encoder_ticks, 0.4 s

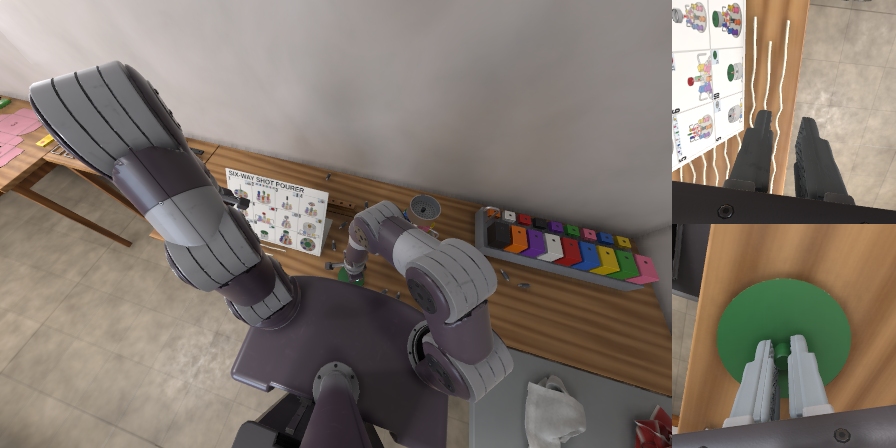R joints -47 44 62 71 -1 4 108, 270 35 30, 0 0 -100, 87 50 0, 14. L joints 53 8 16 126 1 29 32, 232 416 327, 0 0 -100, -100 8 0, 22. Torso joints 879. Base. Camera 4 21 918, 47 14 -87, 29 -96 0
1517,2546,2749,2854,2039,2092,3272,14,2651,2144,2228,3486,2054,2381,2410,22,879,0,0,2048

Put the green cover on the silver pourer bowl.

1600,2356,2743,3002,2048,2138,3179,0,2651,2143,2228,3487,2054,2382,2410,22,879,0,0,2048
